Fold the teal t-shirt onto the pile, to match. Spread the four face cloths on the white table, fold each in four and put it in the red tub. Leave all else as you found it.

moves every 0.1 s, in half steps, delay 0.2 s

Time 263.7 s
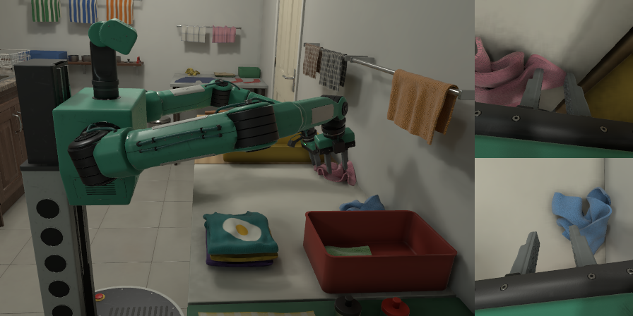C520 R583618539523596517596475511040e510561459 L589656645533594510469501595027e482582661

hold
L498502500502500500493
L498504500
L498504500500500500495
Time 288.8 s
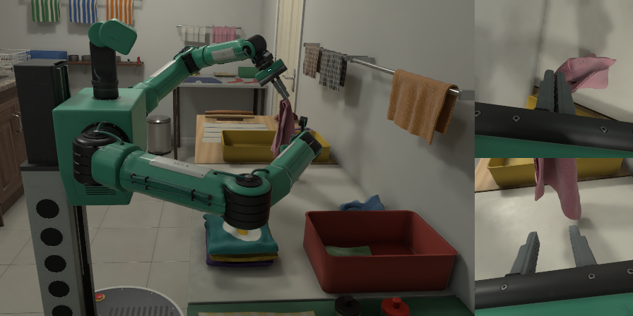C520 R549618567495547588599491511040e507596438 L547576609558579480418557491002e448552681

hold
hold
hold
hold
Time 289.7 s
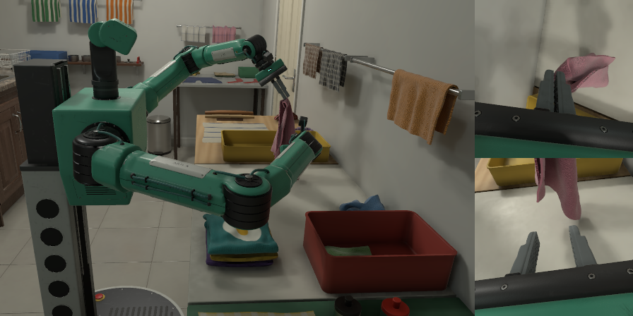C520 R549618567495547588599491511040e507596438 L547576609558579480418557491002e448552681

hold
hold
hold
hold
hold
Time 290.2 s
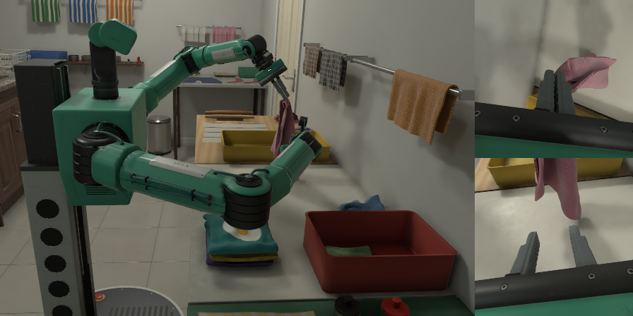C520 R549618567495547588599491511040e507596438 L547576609558579480418557491002e448552681

hold
hold
hold
hold
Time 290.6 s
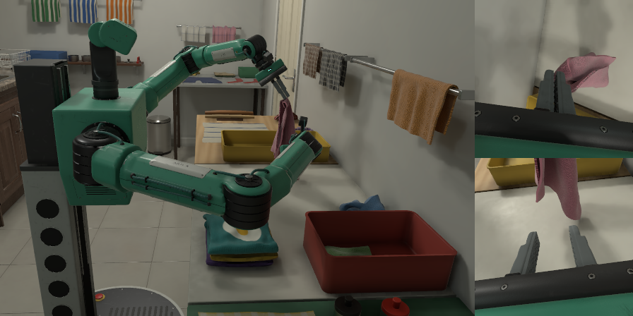C520 R549618567495547588599491511040e507596438 L547576609558579480418557491002e448552681

R491502510502500500494
R483508525506500501500
R477514542507500504500
R476518552509500504500
R474520561511500505500
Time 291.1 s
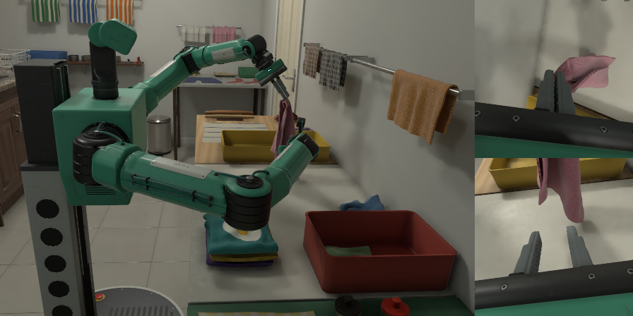C520 R547620572494544590599492511034e508599440 L547576609558579480418557491002e448552681

R475522564511500505500
R480520563
R483518560504500501500
R486514548
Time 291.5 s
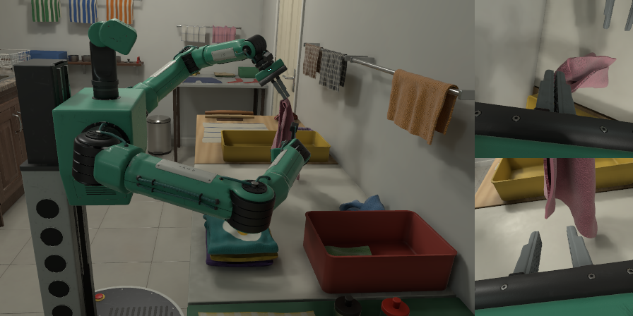C520 R542625586492538592599495510034e511605450 L548576609558579480418557491002e448552681

R491510535
R496502516
hold
R499498498
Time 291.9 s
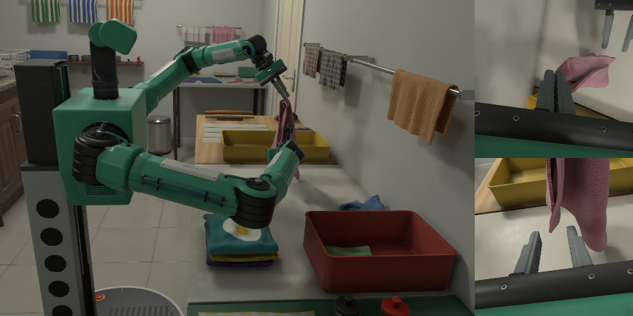C520 R540628594492537593599495510034e512606456 L547576609558579480418557491002e448552681

hold
hold
R497500503
R497502512
R497506520
